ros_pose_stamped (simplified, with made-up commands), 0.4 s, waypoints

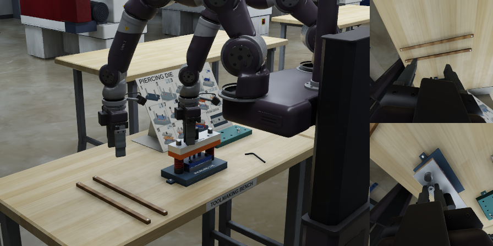R 361 79 138, 0 0 -100, 88 -47 0, 17. L 389 359 184, 1 0 -100, 93 -37 1, 70. Base. Camera -702 1198 736, 66 -68 -33, -72 -69 0
right_pose: {position: {x: 0.3605, y: 0.0793, z: 0.1376}, orientation: {x: -0.856, y: -0.517, z: 0.001, w: 0.001}}
right_gripper: {position: 0.0169}
left_pose: {position: {x: 0.3892, y: 0.3587, z: 0.1842}, orientation: {x: 0.829, y: 0.559, z: 0.003, w: 0.002}}
left_gripper: {position: 0.0700}
base: {forward: 0.0000, left: 0.0000, turn_left: 0.000}

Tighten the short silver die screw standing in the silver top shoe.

right_pose: {position: {x: 0.3658, y: 0.0798, z: 0.1380}, orientation: {x: -0.568, y: -0.823, z: 0.003, w: 0.001}}
base: {forward: -0.0001, left: 0.0001, turn_left: 0.000}
